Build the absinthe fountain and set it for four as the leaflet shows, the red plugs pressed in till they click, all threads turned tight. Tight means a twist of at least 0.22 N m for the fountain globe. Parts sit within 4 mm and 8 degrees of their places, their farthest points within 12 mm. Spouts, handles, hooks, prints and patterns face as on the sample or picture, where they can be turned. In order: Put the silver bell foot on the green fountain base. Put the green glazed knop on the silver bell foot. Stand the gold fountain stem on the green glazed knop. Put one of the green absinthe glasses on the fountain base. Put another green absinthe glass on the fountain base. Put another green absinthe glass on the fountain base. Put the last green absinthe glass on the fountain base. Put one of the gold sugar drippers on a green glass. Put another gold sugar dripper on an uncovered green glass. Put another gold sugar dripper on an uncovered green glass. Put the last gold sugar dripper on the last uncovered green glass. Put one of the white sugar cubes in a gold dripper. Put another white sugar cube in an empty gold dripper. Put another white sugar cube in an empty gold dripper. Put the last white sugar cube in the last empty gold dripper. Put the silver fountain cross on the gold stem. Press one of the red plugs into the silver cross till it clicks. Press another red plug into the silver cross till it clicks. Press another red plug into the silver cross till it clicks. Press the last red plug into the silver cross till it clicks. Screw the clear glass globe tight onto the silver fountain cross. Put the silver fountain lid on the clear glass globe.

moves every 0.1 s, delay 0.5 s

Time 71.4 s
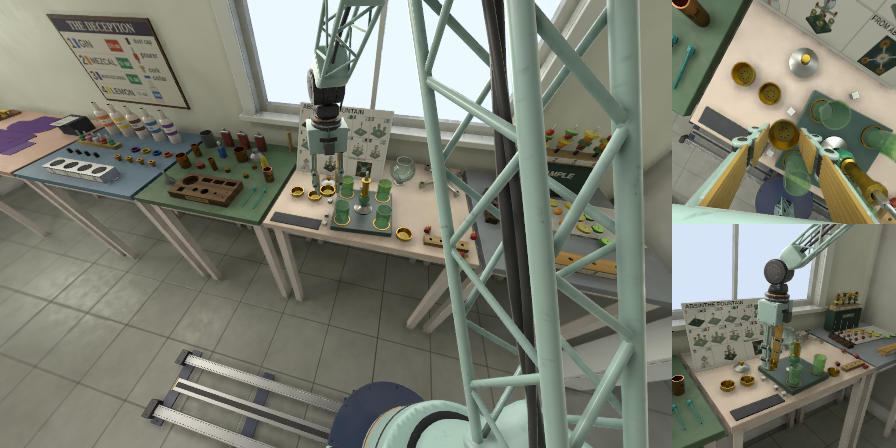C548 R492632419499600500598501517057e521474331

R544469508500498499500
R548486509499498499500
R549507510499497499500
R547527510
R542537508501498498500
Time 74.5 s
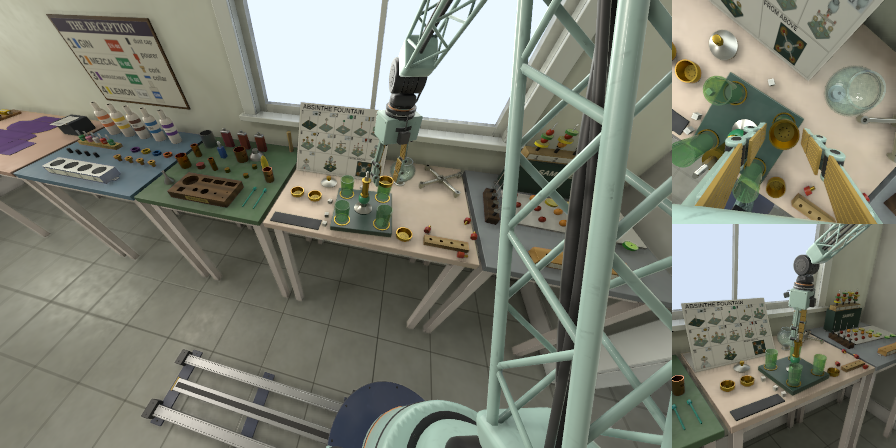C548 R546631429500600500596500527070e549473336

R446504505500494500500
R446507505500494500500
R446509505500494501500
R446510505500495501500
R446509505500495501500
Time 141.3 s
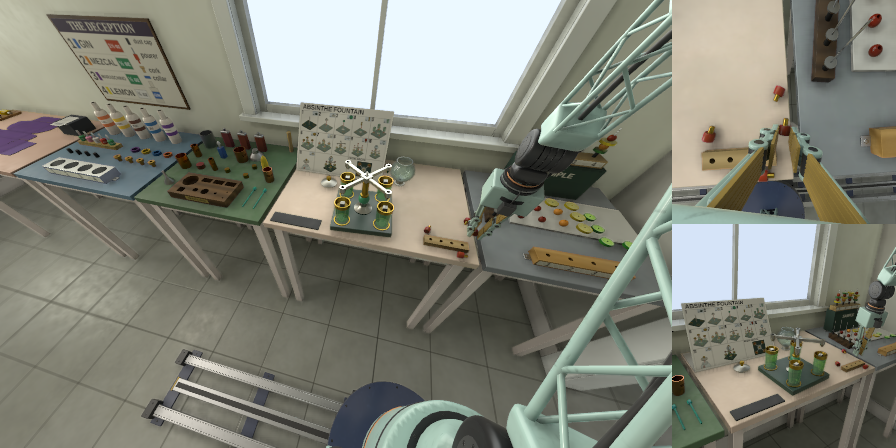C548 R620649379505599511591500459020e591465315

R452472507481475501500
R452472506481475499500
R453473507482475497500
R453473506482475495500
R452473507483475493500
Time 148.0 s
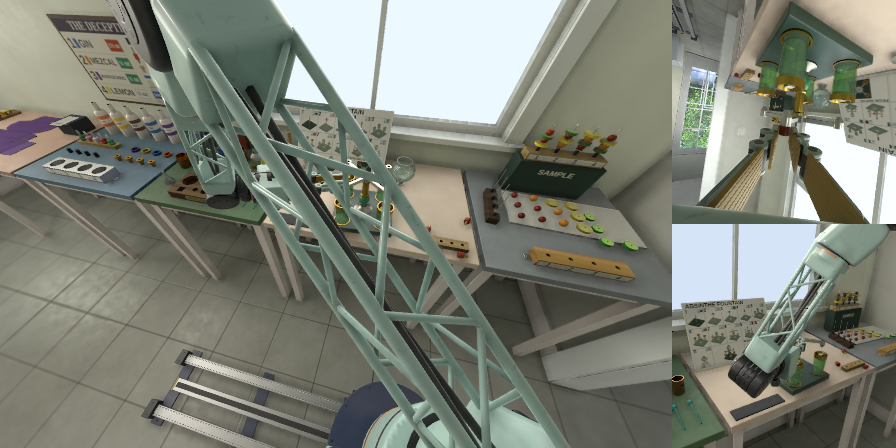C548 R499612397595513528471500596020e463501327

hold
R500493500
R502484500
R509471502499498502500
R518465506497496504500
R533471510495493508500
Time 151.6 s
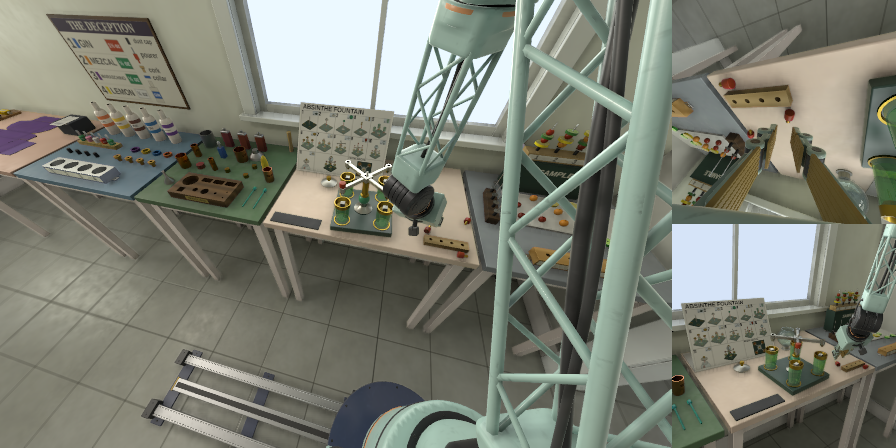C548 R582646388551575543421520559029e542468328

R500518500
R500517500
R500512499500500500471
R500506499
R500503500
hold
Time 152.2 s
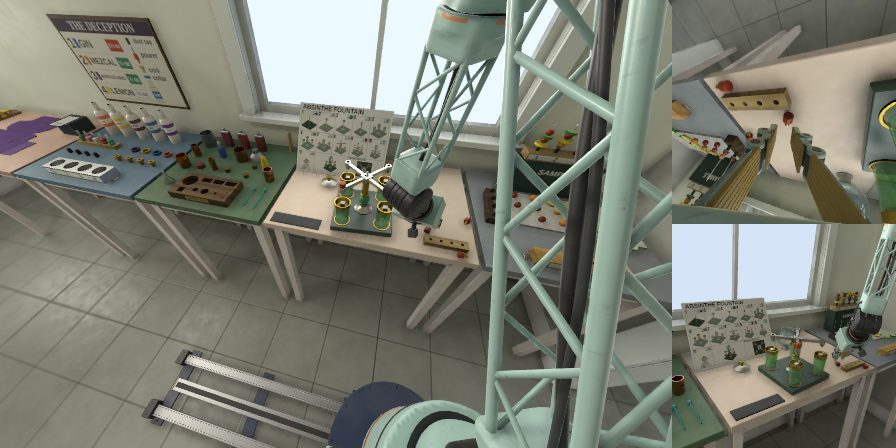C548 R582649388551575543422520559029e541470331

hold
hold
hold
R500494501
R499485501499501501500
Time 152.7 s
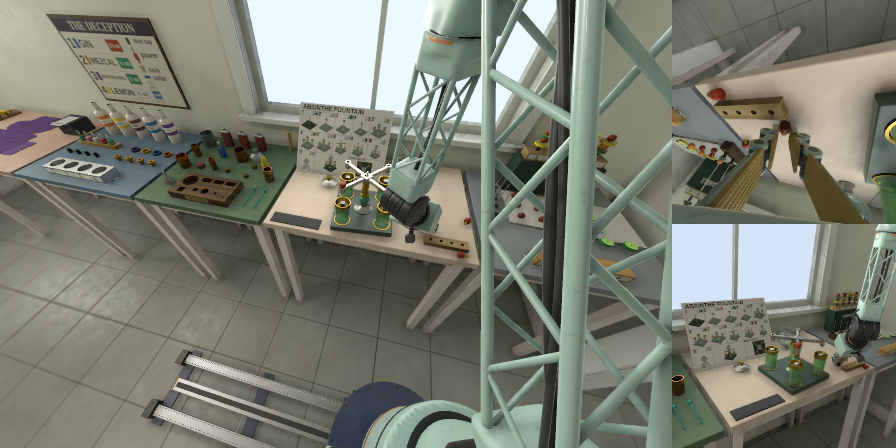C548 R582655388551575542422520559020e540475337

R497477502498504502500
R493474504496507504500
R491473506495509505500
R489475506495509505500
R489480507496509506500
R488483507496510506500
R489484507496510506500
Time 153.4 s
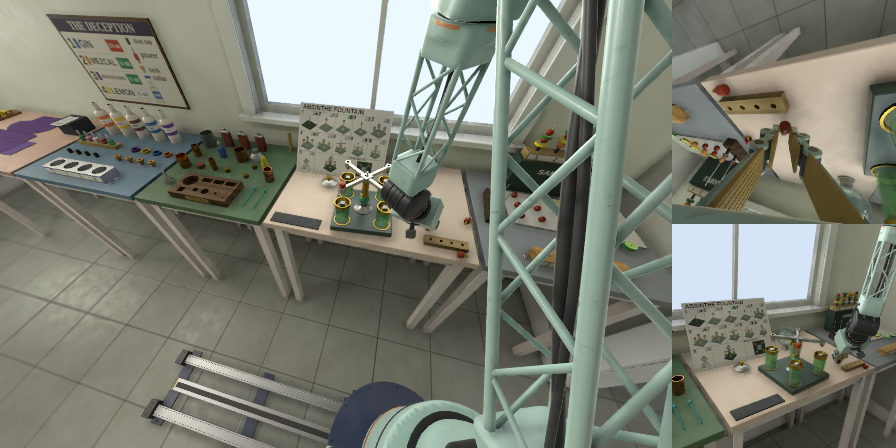C548 R581650389551576541423520561020e541470331

R489484506496510506500
R488483507496511507500
R486480508496512509500
R485478509495513510500
R484477509495514510500
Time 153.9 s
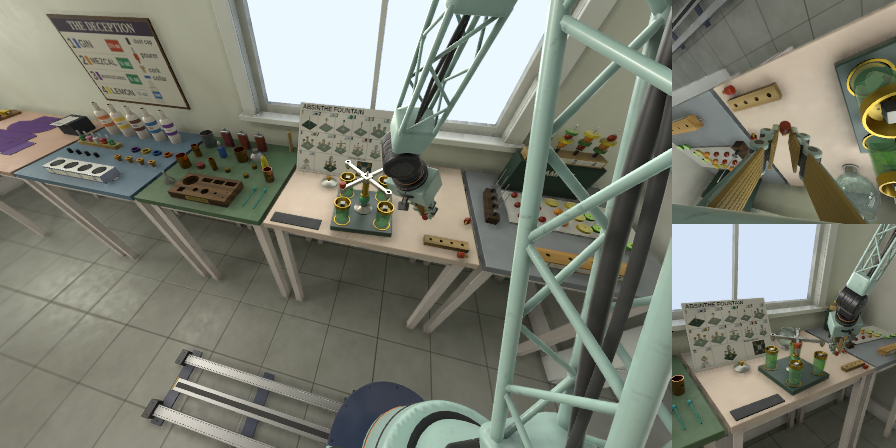C548 R576638392549583526432518571020e541461319

R482474511495517512500
R478469513495520514500
R474465516495523518500
R470466518496525520500
R469469519498526522500
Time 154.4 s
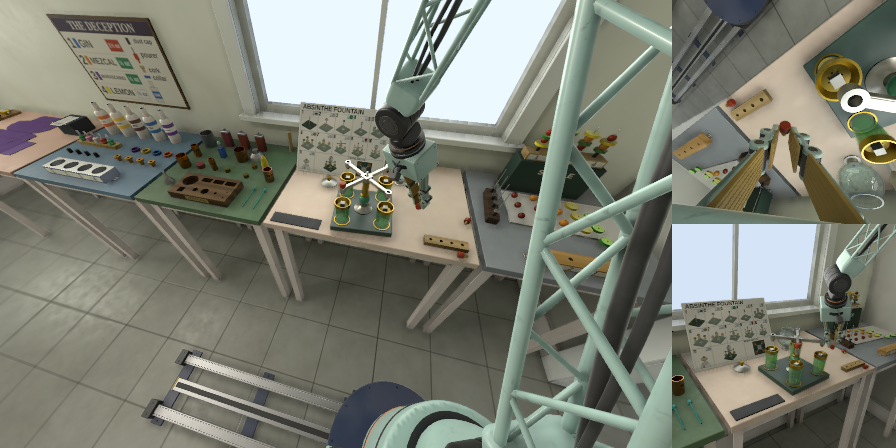C548 R569628396541591510446516583020e543459315

R468474520500527523500
R469479520502527524500
R469485520503527524500
R468490519505527523500
R468497519508527523500
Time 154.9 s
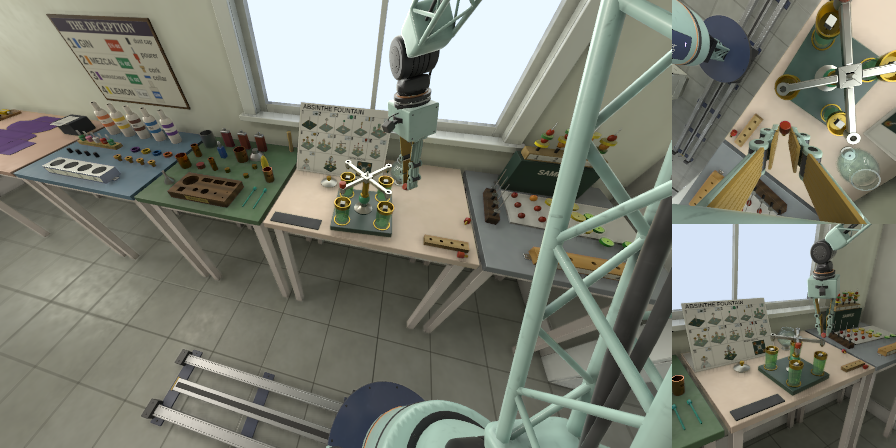C548 R556611403517598491475512596020e548459315

R470501519510526521500
R473504518511524519500
R475507515511522516500
R480507512510519513500
R484506510509516510500
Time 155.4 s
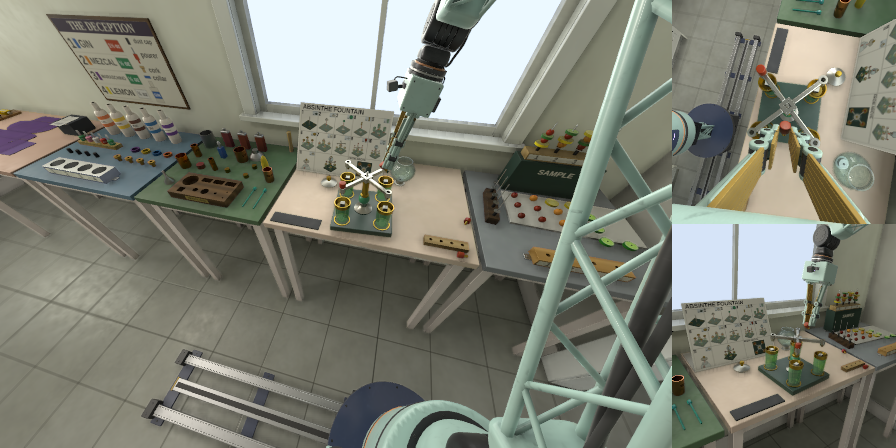C548 R539601413475597496518508598020e556459315

R486506509507514508500
R486506508507513508500
R487506507507512507500
R488506506507511506500
R488506506507510505500
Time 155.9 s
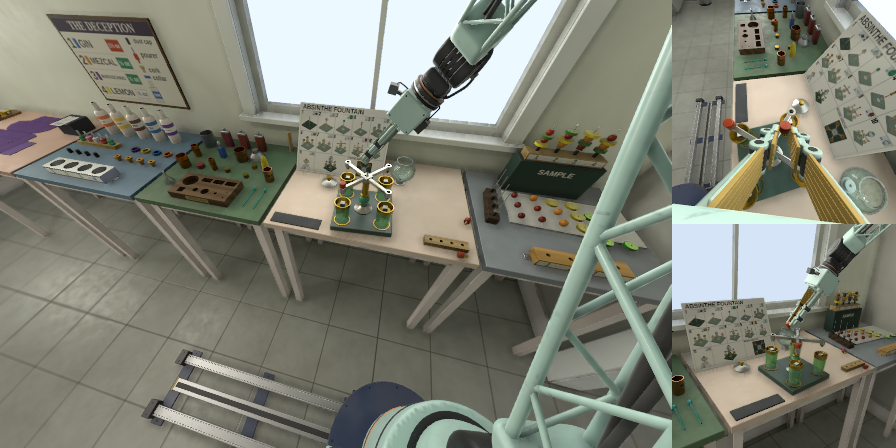C548 R524602423452583527553503585020e558456310

R488505506507510505500
R491507505505508504500
R495509503503505502500
R498508501502503501500
R499506500
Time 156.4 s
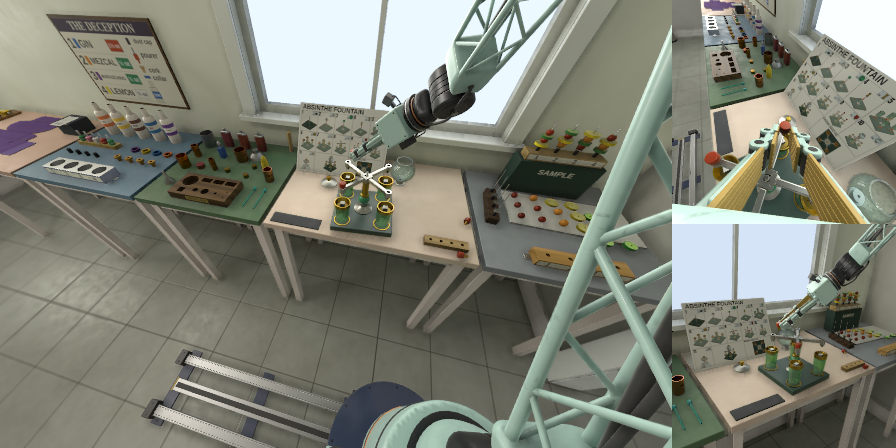C548 R517604428450572548570501571020e556455309

hold
R500502500
hold
hold
hold
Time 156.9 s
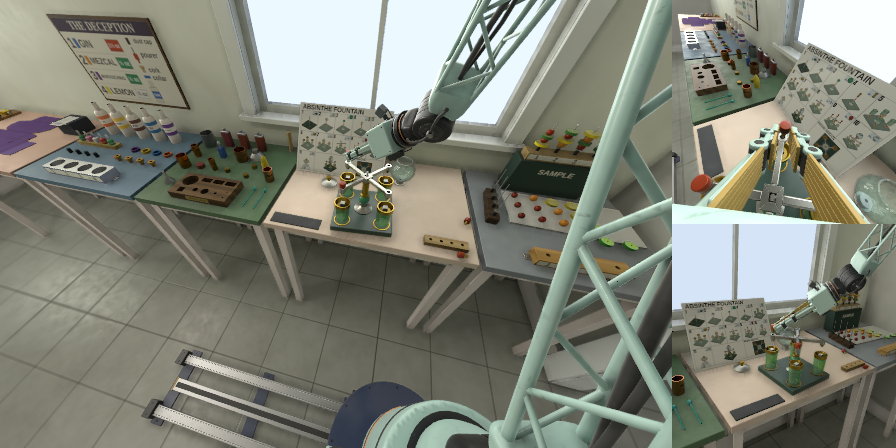C548 R513608430452564560578500562020e553457311

R500504500
R500509500
R499512500
R499511500
R499508500498500499500
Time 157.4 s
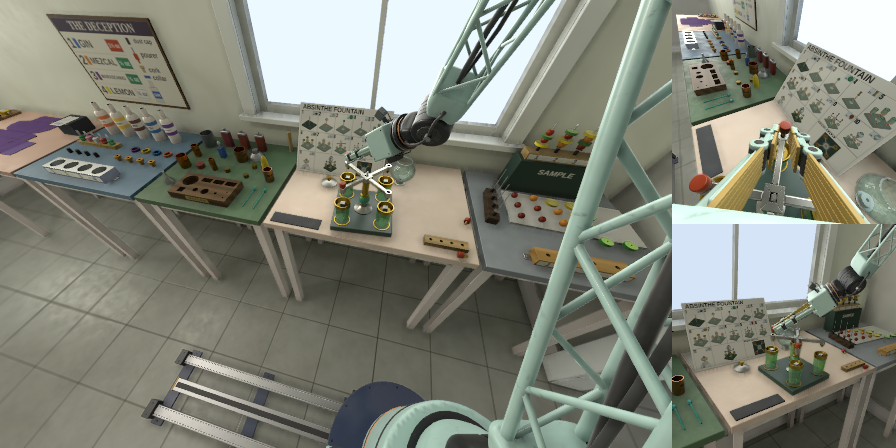C548 R513609430453564560578500562020e553457312

R499506500496500498500
hold
R500501501499500498500
hold
hold
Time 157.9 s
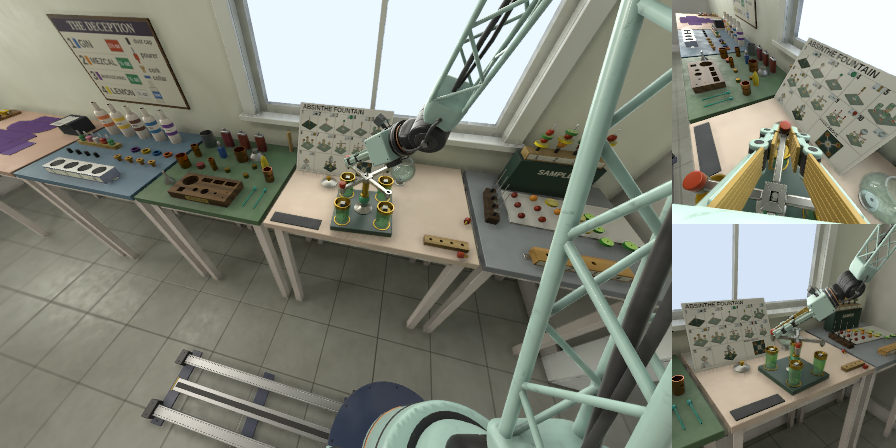C548 R513613430453564560578500562020e553459316

R498504501496500497500
R497507503492500495500
R498511504492500494500
R499511505495500496500
R498513504497500498500
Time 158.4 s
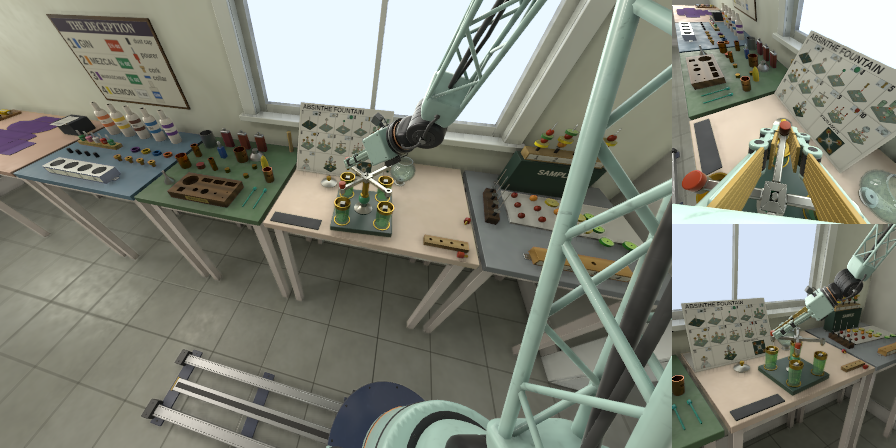C548 R513614430454568558578500562020e552459316

R497514504497500498500
R497514504
hold
R497513504
hold
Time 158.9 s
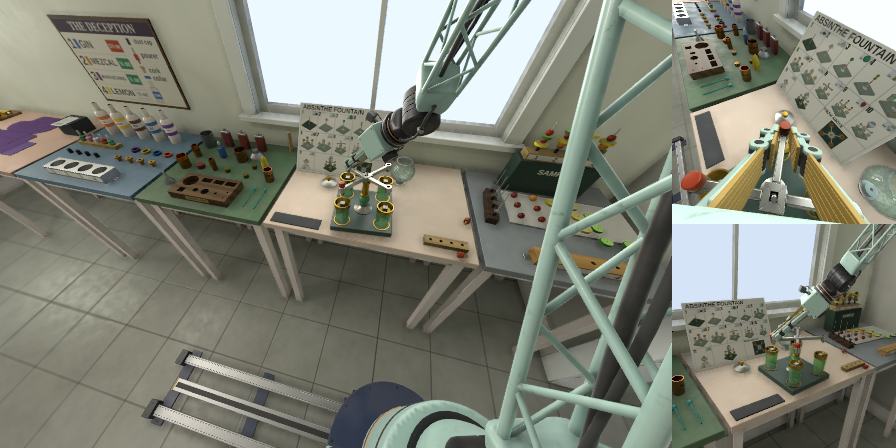C548 R512617431459575551578501562020e549460317

R497511504498501499500
R498504502501501501500
R499497500504500504500
R500493498507500506500
R501492497508500506500
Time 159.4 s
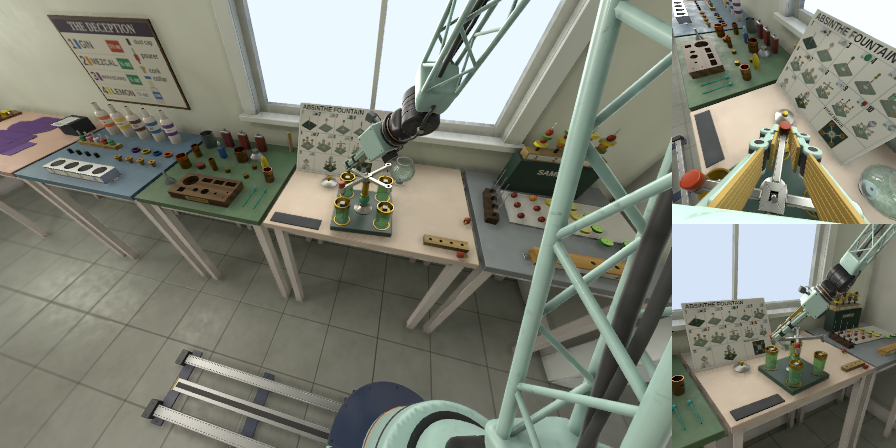C548 R512617431459576550578501563020e549460317

R501491498506500504500
R501493499502500502500
R500495500
hold
R500499501
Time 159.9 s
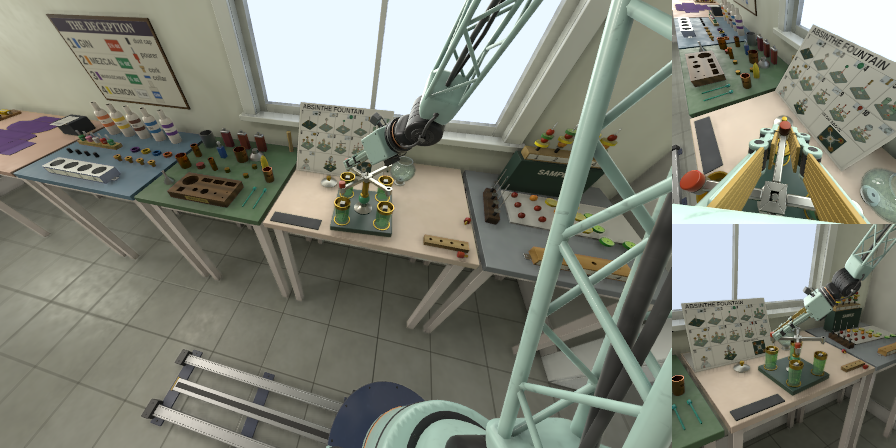C548 R512615430454568557578500562020e551459316

hold
hold
R500502500
R500505500500500500512
R500505501
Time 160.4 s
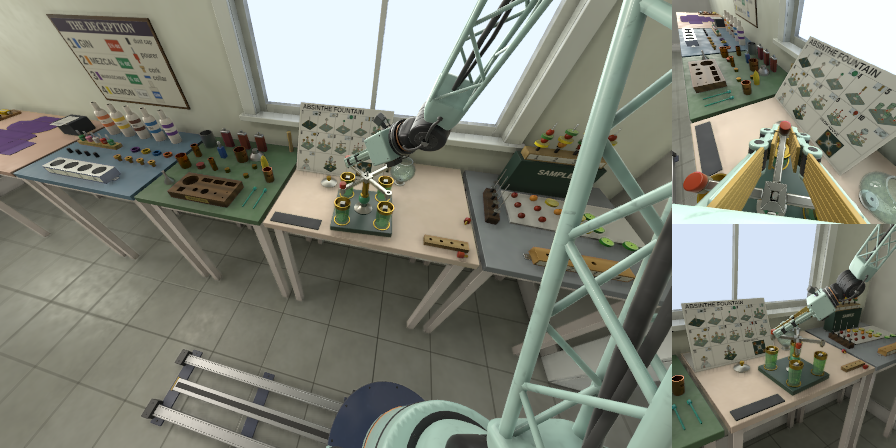C548 R513613430453565560578500562020e552459315

hold
hold
hold
hold
R500492499
R502483499500499500500
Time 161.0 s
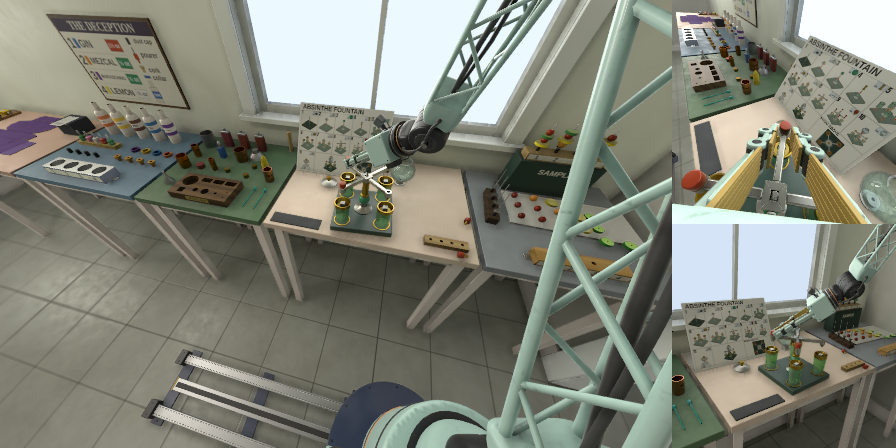C548 R513614430453565560578500562032e553460316

R509478497499496499500
R517481496497492498500
R522483495496490497500
R525485494496489496500
R528489493496488496500
R530492493495486495500
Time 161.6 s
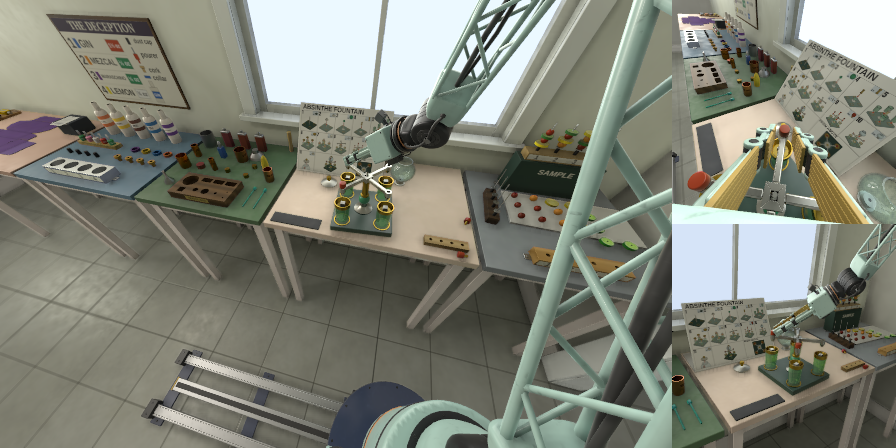C548 R513609430452565559578500563032e553458314

R532493492495485494506
R538494491495482493500
R546496489494480492500
R553503487494477490500
R555509486495475488500
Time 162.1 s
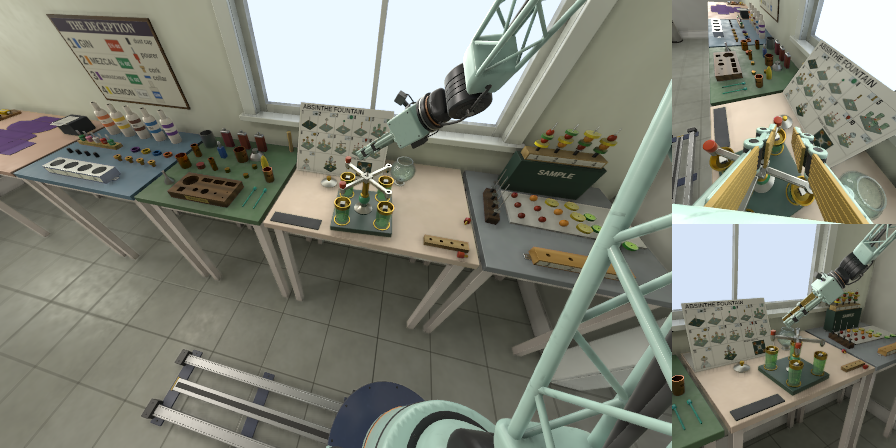C548 R526601427447571546565499576032e560455308

R555517486496475488500
R552523487496477488500
R551529487497477488500
R550530488499477488500
R550530488500477487500
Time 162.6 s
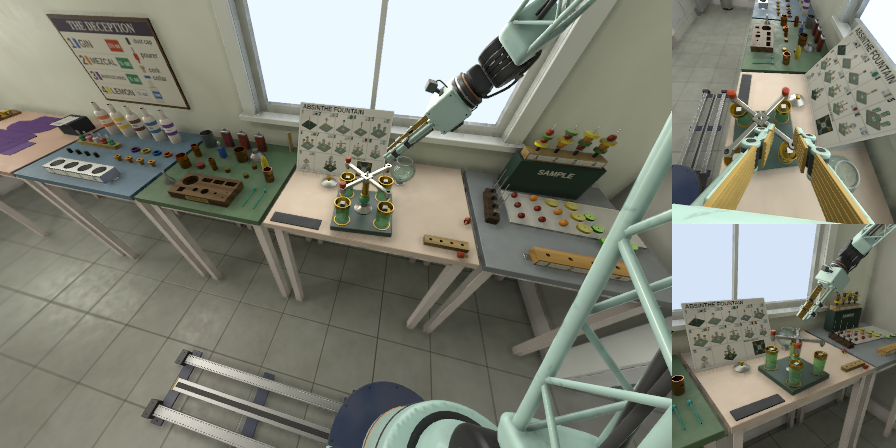C548 R549600421447582520534499594038e570458312

R549530488501477487500
R549530488502477487500
R550531488503478487500
R550530488504478488500
R550530488505478488500
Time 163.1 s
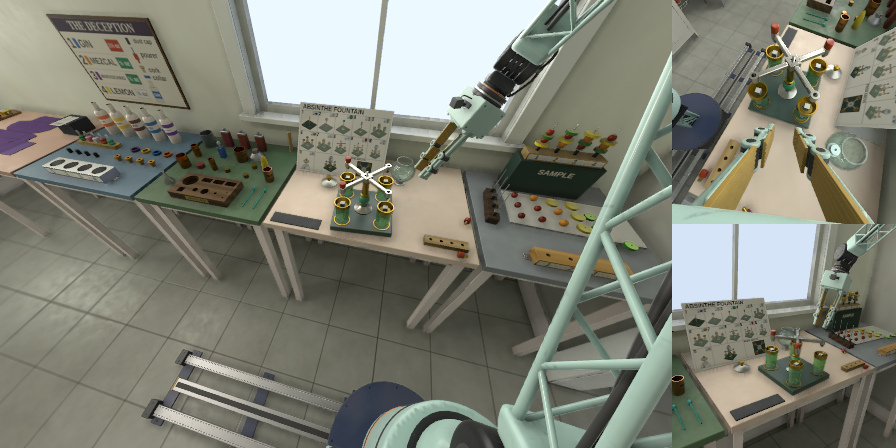C548 R576612414460592498493499600038e580466323

R549529488506477488500
R548530487506477488500
R546531488506479489500
R540532490507482491500
R527528493505487493500
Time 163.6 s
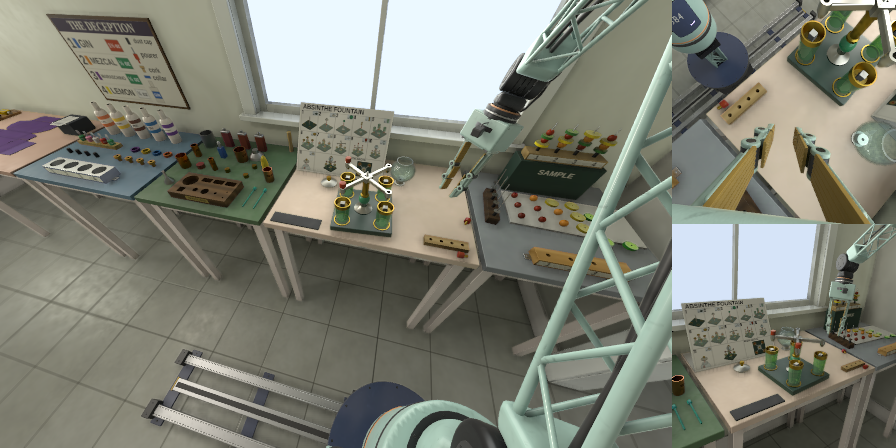C548 R602627408480598491455499589038e586472328

R513522497503493496500
R503515499
R501509500
R499505500
hold
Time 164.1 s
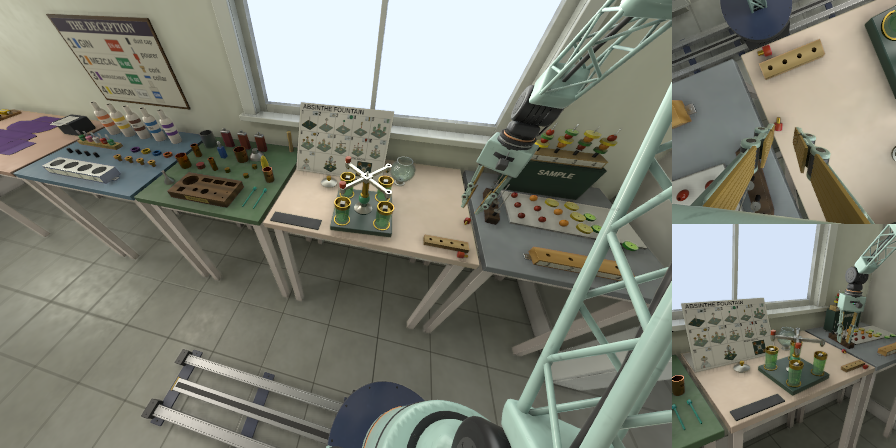C548 R626643403497600499426499567038e594474328

hold
hold
R500504500
R500509499
R500515499
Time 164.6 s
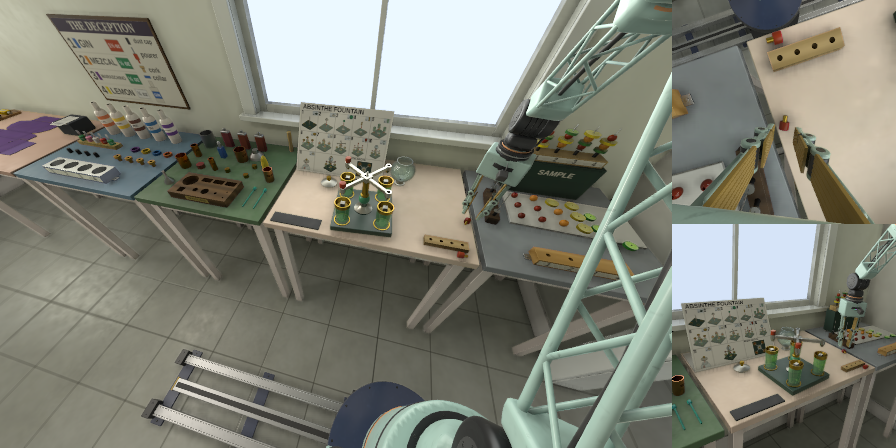C548 R627648402499600500424499564038e596476330

R499518499
R499516500
R500512500500499499462
R500506500
R500503500500500500500
R500501500
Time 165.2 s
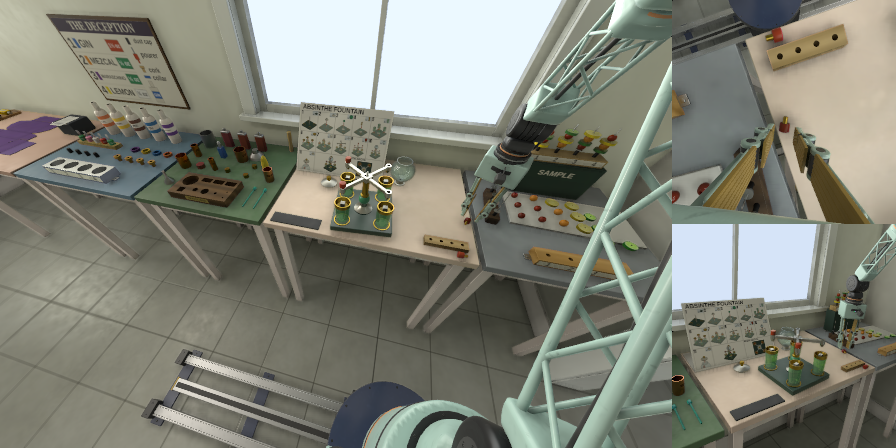C548 R627652402500600500424500564038e596478332

hold
hold
hold
hold
R499493500
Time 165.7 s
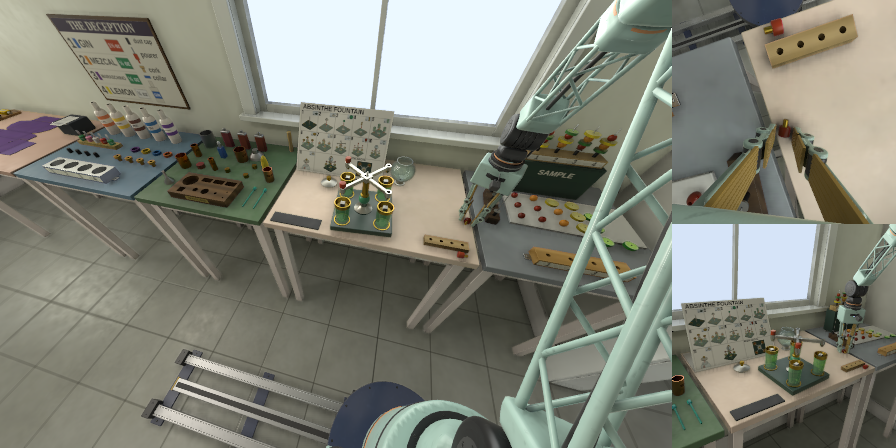C548 R627657402500600500423500564033e597481334

R497485500501501499500
R487476499505502496500
R476472498509503492500
R471469496510504490500
R472470496510505490500
R475474497508505492500
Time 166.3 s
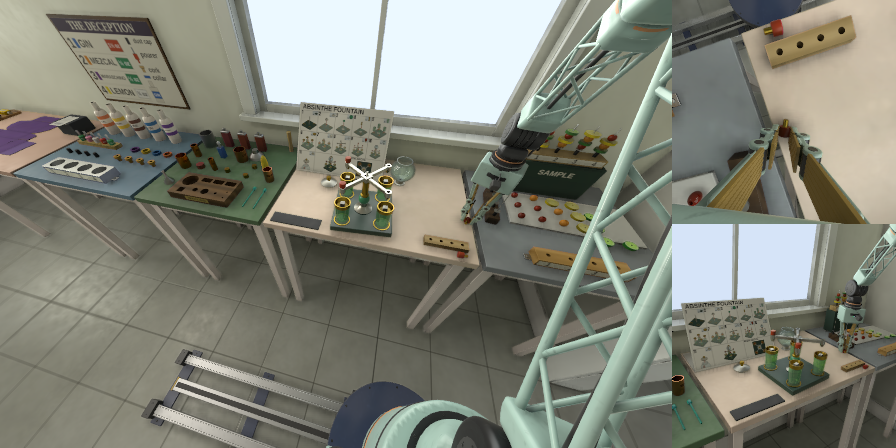C548 R627657402500600500423500564020e597480334

R478477498507504493500
R480480498506503494500
R481481498505503494500
R482481498505503494500
R482481498506503493500
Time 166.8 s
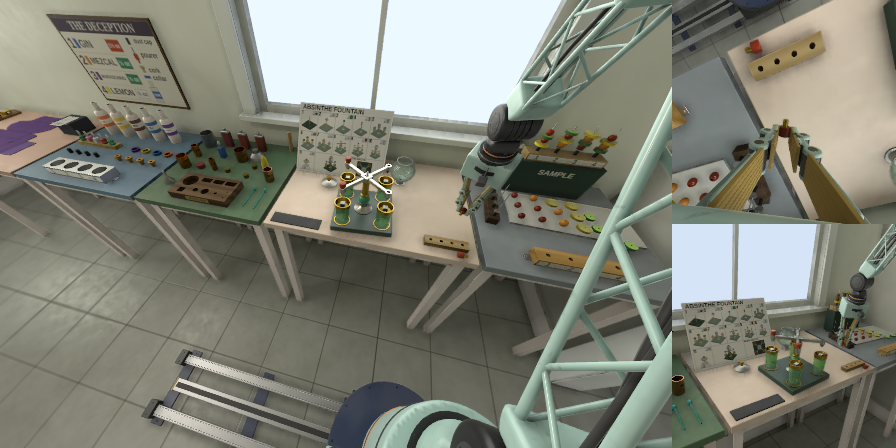C548 R615641400515598516428500569020e582466321

R482481498506503493500
R481481498506503493500
R480481498506504493500
R477480498507504491500
R475478497508505490500
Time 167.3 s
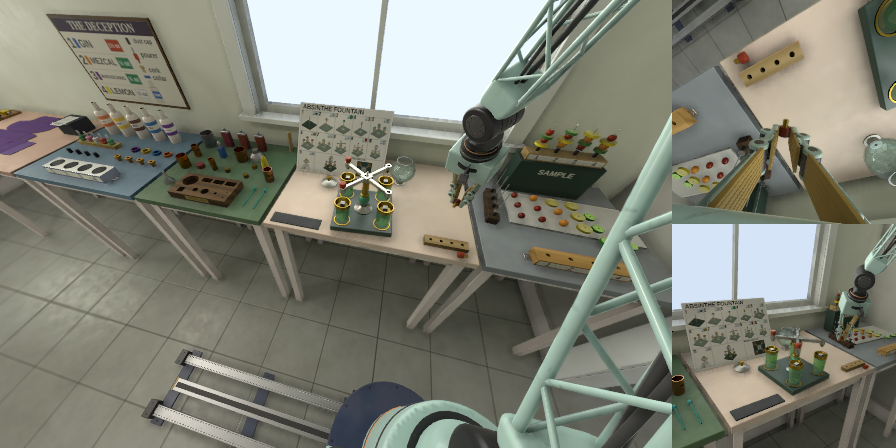C548 R605631399527593525432500573020e569457311

R473478497508505489500
R470479497509505488500
R468482497509505487500
R467484497509506486500
R467487496509506485500
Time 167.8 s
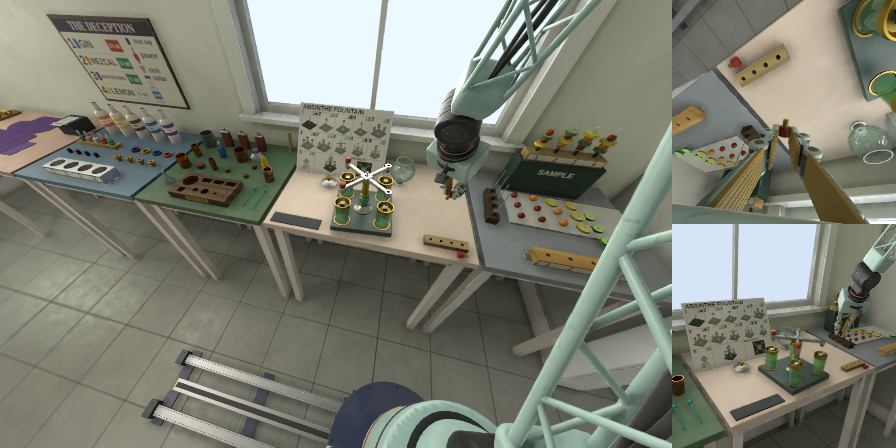C548 R595621398540585533436500577020e557452303

R466490497509506485500
R465493496509507484500
R463496495509508483500
R461498495509508481500
R460499495509508480500
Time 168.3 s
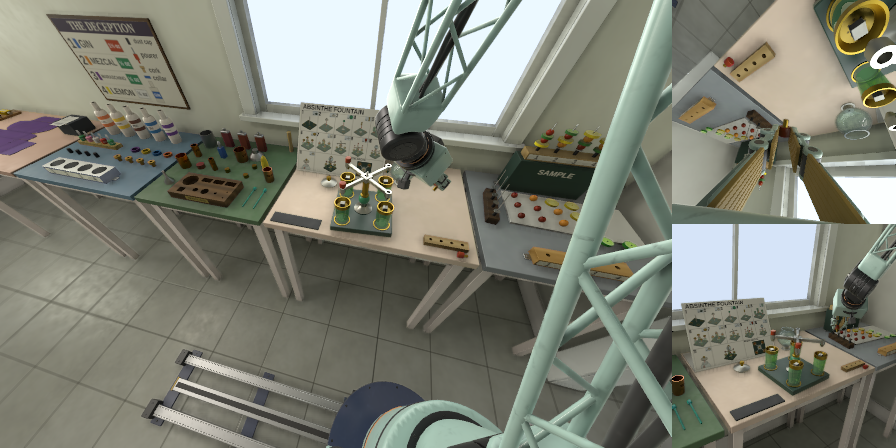C548 R578610396562566542444500583020e540452301

R459500495509508480500
R459501494509508480500
R460501494508508480500
R464502494507507481500
R476505496505505486500
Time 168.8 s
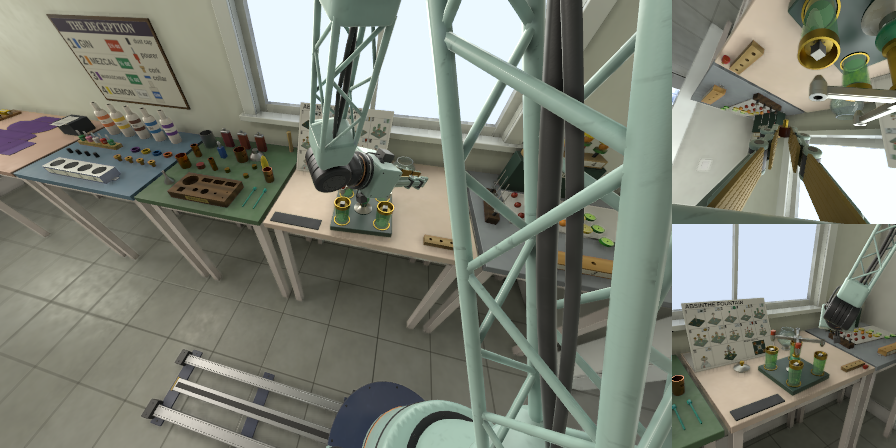C548 R560606394579542544452500588020e514463313

R489508497502503492500
R498508498500501497500
R500506499
hold
hold
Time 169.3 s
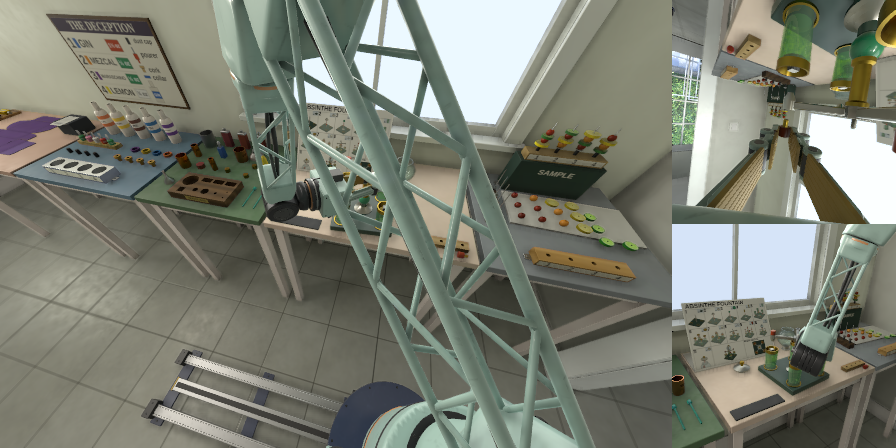C548 R538606391593505536464500593020e484487329

hold
hold
hold
hold
R500505500501500499500
